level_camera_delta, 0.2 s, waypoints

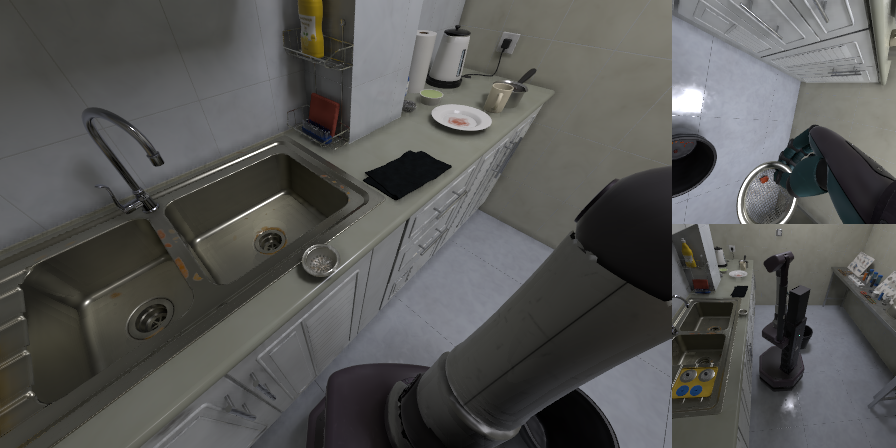R 612 520 287, 56 73 -39, 10 40 91, 0, tips 15 39 125, 21 50 121, 5 50 122, -10 40 66, -22 39 60. Base. Head 2 48. Camera 1335, 0 74 67, 100 0 0

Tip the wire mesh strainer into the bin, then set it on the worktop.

R550530450500501496501t500514495i500493496m500495498r499500500l501500500 B501500500 E498500
